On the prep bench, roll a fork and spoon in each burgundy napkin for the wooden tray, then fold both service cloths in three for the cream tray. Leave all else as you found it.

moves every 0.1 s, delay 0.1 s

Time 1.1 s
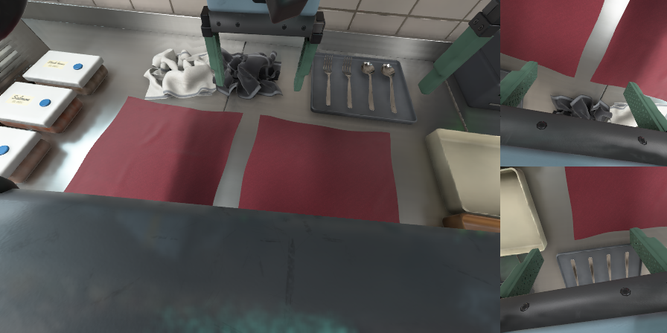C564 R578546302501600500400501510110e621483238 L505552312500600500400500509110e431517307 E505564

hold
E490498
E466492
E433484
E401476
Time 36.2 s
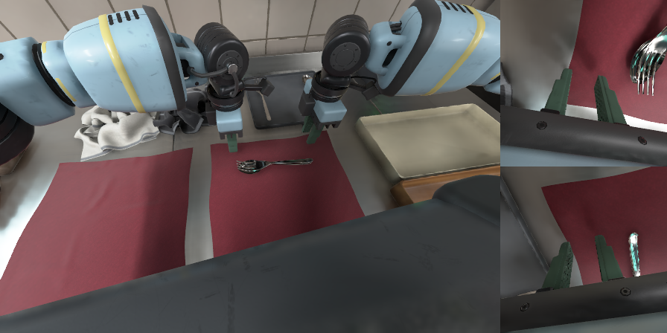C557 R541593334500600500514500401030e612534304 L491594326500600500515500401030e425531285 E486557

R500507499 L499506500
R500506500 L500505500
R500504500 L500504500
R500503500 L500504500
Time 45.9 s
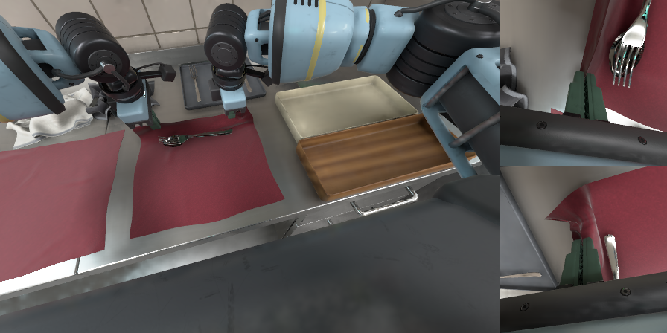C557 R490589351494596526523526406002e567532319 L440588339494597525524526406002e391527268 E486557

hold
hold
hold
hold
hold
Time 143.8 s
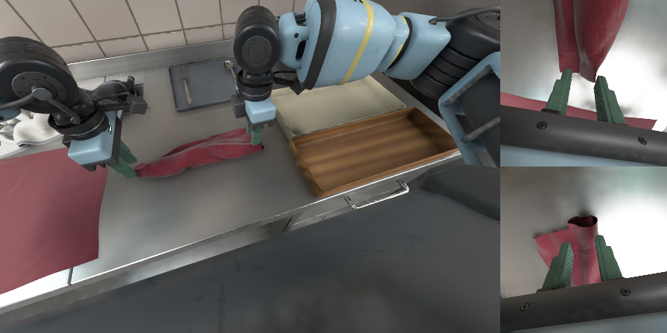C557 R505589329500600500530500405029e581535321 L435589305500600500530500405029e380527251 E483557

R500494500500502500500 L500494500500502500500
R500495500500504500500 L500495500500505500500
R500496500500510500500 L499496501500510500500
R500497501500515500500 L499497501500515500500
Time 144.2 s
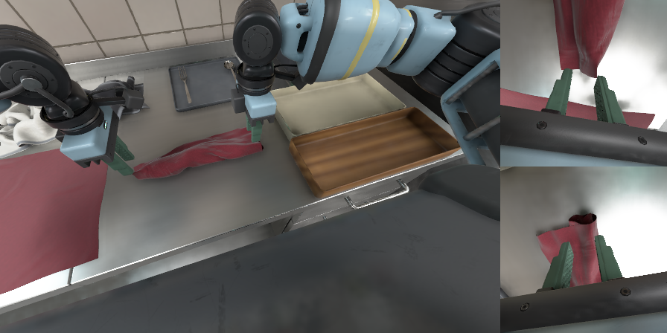C557 R505586329500600500527500404029e581534321 L435586305500600500527500404029e380526251 E483557

R500497501500517500500 L500498500500517500500e500497499
R499497500500518500503 L501497501500518500503
R499497500500518500500e497495500 L501496501500518500500
R499497501500518500500 L500497501500518500500
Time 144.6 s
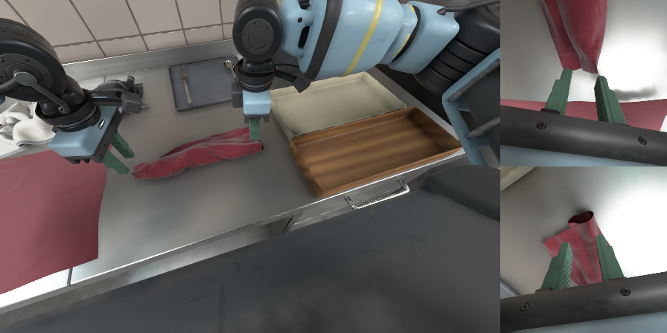C557 R504584329500600500502500400032e581533320 L435584306500600500502500400032e380525251 E483557

R499497502499518500500 L500498502500518500500
R498497502499518500500 L500498502500518500500
R498498502500518500500 L501497502500518500500
R498498502500518500500 L501498503500518500500
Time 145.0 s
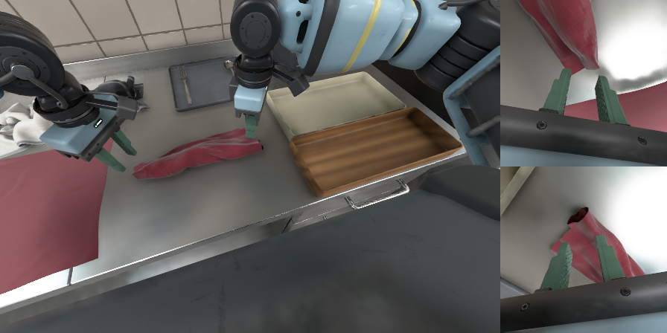C557 R504583330500600499474499403032e580532320 L435583306500600500474500403032e380526251 E483557

R498498502500517500500e497496500 L500498503500517500500
R498498502500517500500 L500498503500517500500
R498498502500517500500 L501498503500517500500
R498498502500517500503 L501499503500517500503
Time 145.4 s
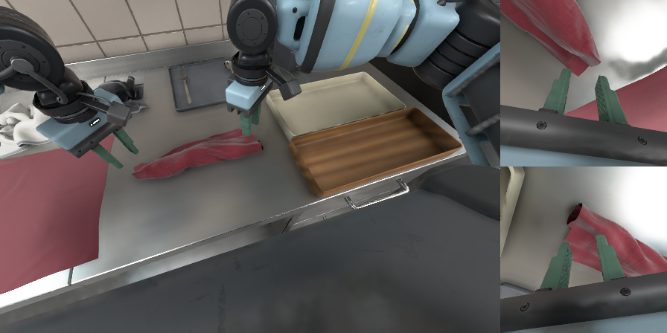C557 R503582331500600500449500414032e579531321 L435582308500600500449500414032e381526252 E483557

R498498502500516500500 L500498503500516500500
R498499502500515500500 L500499503500515500500
R498499502500515500500 L500499503500515500500
R498499502500515500500e498496500 L500499503500515501500e502497502
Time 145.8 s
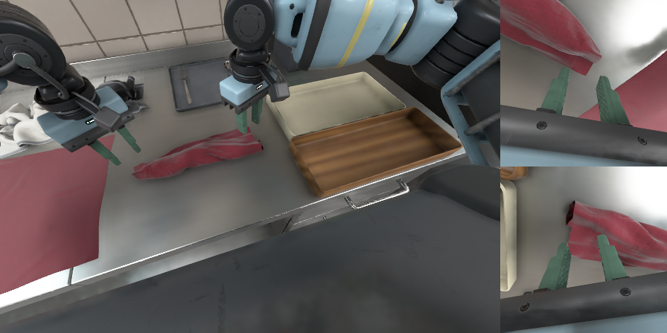C557 R502582332500600500429500429035e578531321 L435582309500600500429500429035e381527253 E483557

R497499502500514500500 L501499503500514501500
R498500502499513500500 L501499503500513500500
R498500503500513500500 L500499503500513500500
R498500503500512500500 L500500503500512500500
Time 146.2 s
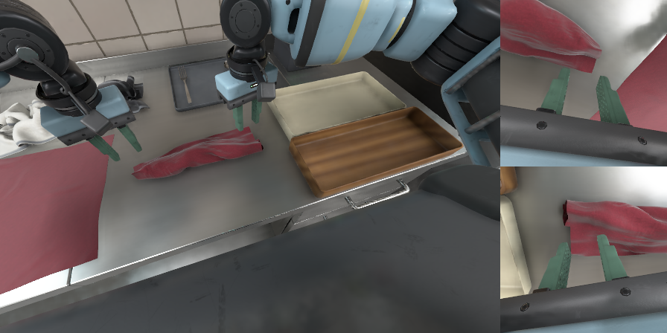C557 R501581333500600500417500444035e577529321 L436581310500600500417500445035e382526254 E483557

R498499502500511500500 L501500503500511500500
R498500501500510500500 L501500503500510500500
R498500502500509500500 L500500502500509500500
R499500502500508500500 L500500502500508500500
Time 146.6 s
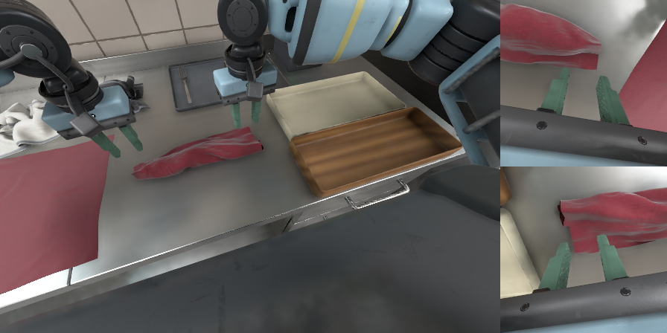C557 R500581334500600500407500462035e576529321 L436581312500600500407500462035e383527255 E483557

R499500501500505500500 L500500501500505500500
hold
L500500500
hold
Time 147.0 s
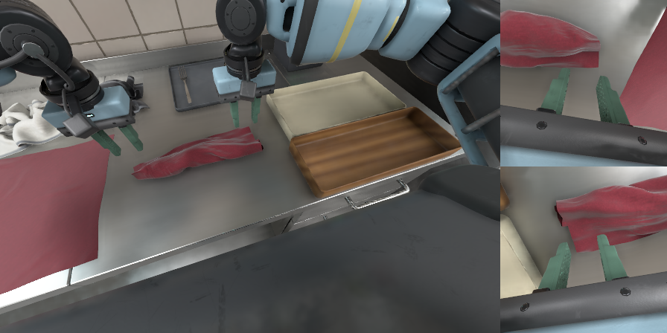C557 R500581334500600500405500470035e575529321 L436581312500600500405500470035e383527255 E483557

R500501500 L500501501
R498505505 L500505501500499500500
R496509510500499500500 L499510502500497500500
R495512512e493503501 L499513503500496500500
R494514513500499500500 L499514504500496500500
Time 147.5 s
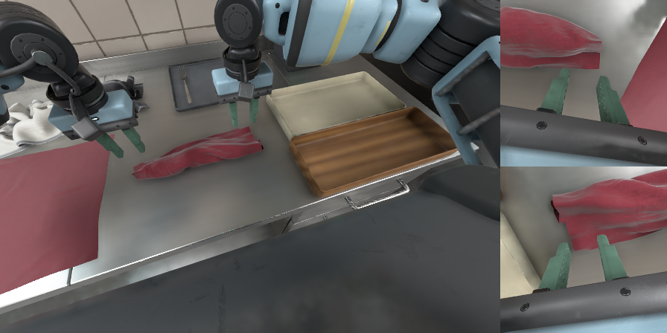C557 R499584337500600500405500469035e574531321 L436584313500600500406500467035e383528256 E483557

R494515514500498501500 L499515503500495500500
R495516513 L499515502500494500500
R496515510500499500500 L499514502500495500500
R497514507500498500500 L500514502500495500500
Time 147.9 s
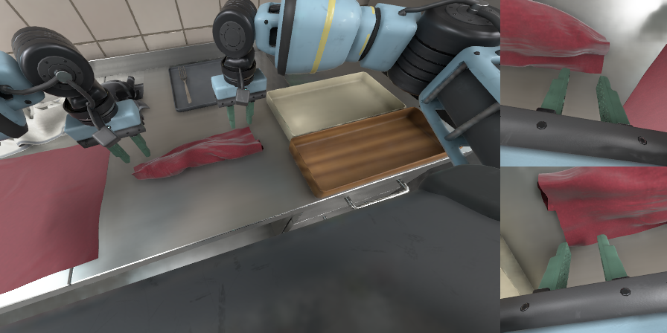C557 R496591343500600499406500467035e571534322 L435590314500600500408500460035e383532257 E483557

R498513504 L500513501
R499512501 L500511500
R500510500 L500510500500499500500
R500508501 L500508500
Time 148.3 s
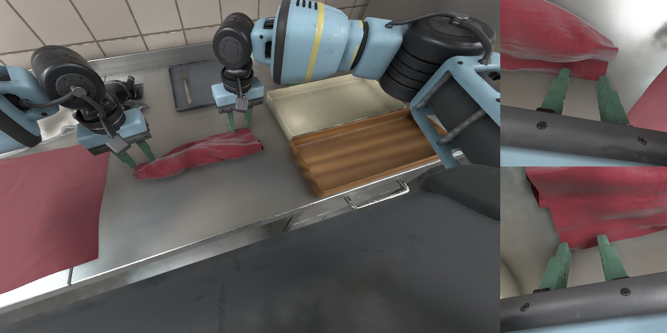C557 R496596344500600499406500466035e569537322 L435596315500600500410500456035e383534257 E483557

R500507501 L500507500e500499500
R500505500 L500505500
R500503499500500500497 L500502500500500500497
R500502500500500500496 L500503500500500500496
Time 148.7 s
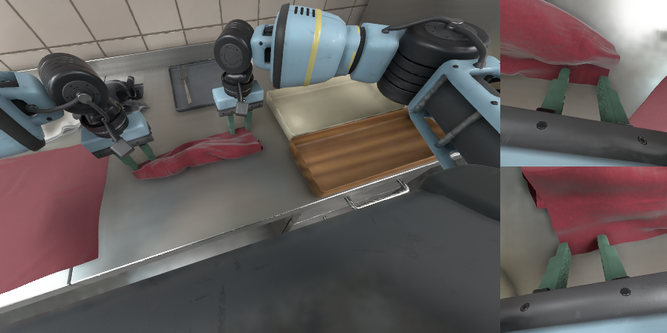C557 R496598345500600500406500466035e569539322 L435598315500600500410500456035e384535257 E483557

R500502500500500500490
R500502500500500500503 L499502500500500500503
hold
hold
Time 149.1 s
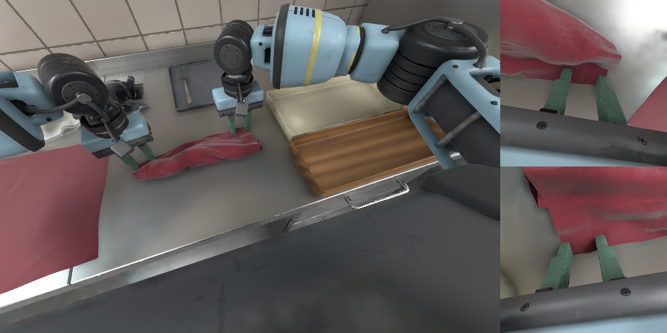C557 R496598345500600500406500465031e569539322 L435598315500600500410500456031e383535257 E483557

hold
R499502500500500500494 L501503501500500500494
R498502499500500500490 L501503501500500500490
R498502499 L502502501
R498502499499500500493 L502502501500500500492
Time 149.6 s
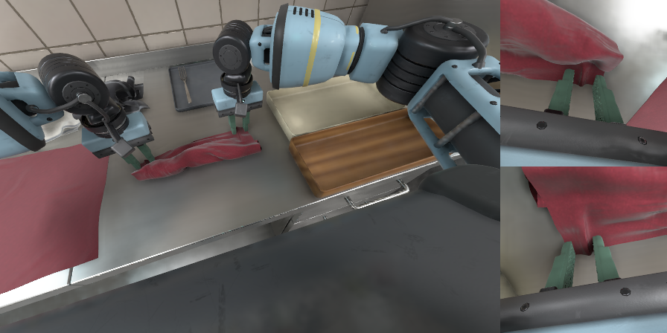C557 R495598345500600500406500465024e568539322 L435598315501600500410501456025e384535258 E483557

R497502499 L502503501
R497502499500500500494 L502503501499500501495
R497502499 L502502501
R497502499500500501497 L502502502500500500497
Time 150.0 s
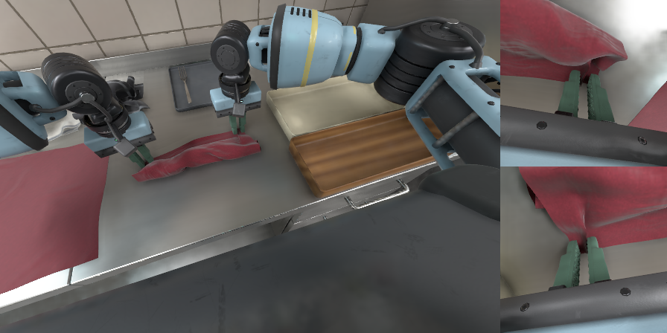C557 R494598344500600500406500465012e567539322 L436598315500600501410501456012e384535259 E483557

R497502499 L502503502
R498502499 L502503501500500500495
R497502499500500500495e497497500 L503502501
hold
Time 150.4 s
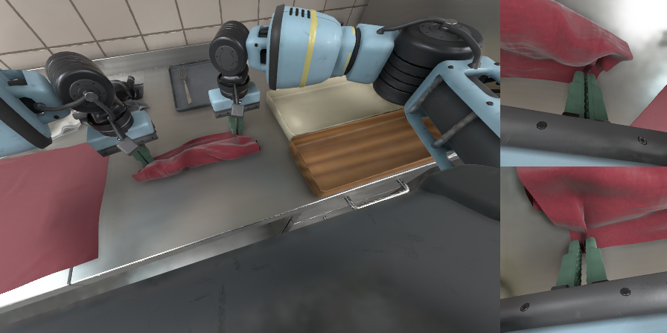C557 R493598344500600500406500465008e567539322 L437598316500600500410500456002e385535259 E483557

L501503501
R499502500
hold
hold
R500502500
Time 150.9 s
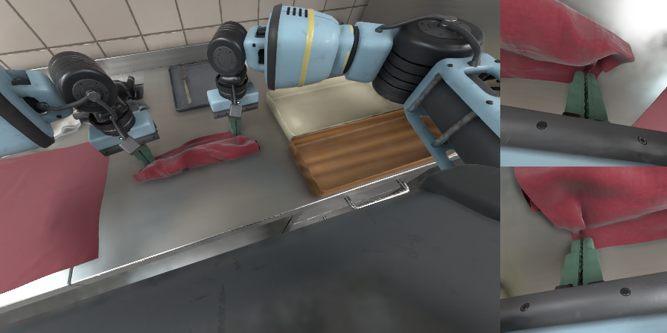C557 R493598344500600500406500465002e566538322 L438598316500600500410500456002e385535260 E483557

hold
L500502500
R501499497 L500500501500502500500
R502497494499501500500 L499497502500503500500
R503494493 L499494503500503500500
R503491493500501500500 L499492502500504500500
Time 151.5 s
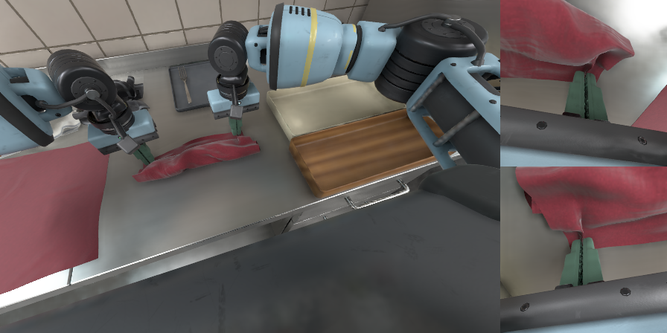C557 R493598342500600500406500466002e567538322 L438598316500600500409500458002e386535259 E483557

R503490492500501499500 L499491502500505500500
R503490492500502499500 L499490502500505500500
R503489492 L499489501500505500500
R503488492500501500500 L500488500500505500500
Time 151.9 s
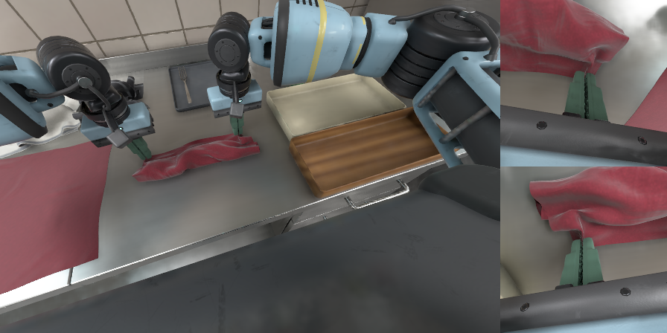C557 R494593338500600500405500468002e569536322 L437593318500600500406500465002e386533260 E483557

R503487493500501500500 L500487500500504500500
R503485493 L500486499
R503484493 L501484497500501500500
R503483493 L502482495
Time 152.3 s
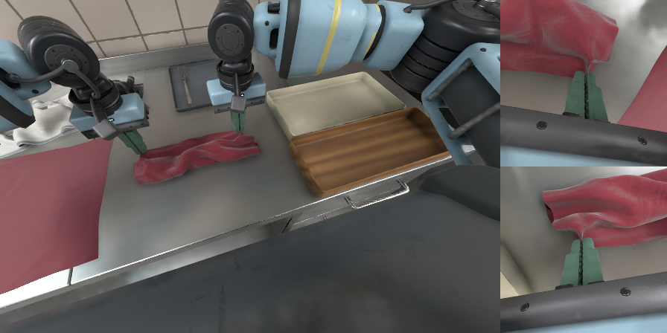C557 R495588335500600500405500469002e571533322 L437588317500600500405500469002e386531259 E483557

R503481493e504486498 L502480493
R503479494e503486498 L503480492
R502480495 L503480493
R501481496 L502481494
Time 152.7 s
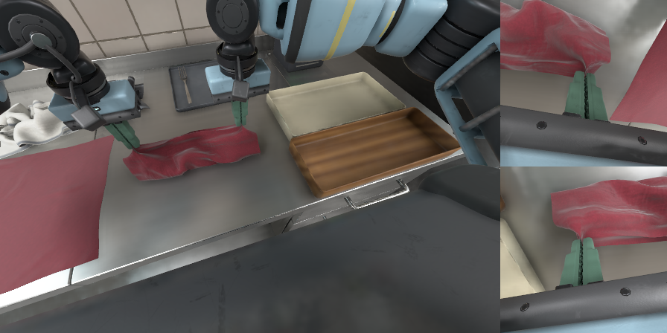C557 R497578332500600500405500469002e573528321 L438578314500600500405500470002e385527258 E483557

R501481498 L501480497
R500481499 L501481499
R500481500 L500481499
R500480500 L500480500e503488499
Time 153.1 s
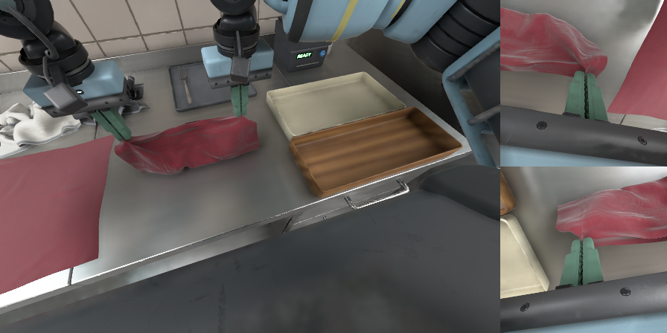C557 R497570331500600500405500469002e573524320 L439570313500600500405500470002e385523257 E483557

R500480500 L500480500e504488500
R500482500 L500482500e503489499
R500485500 L500485500e503492500
R500489500 L500488500
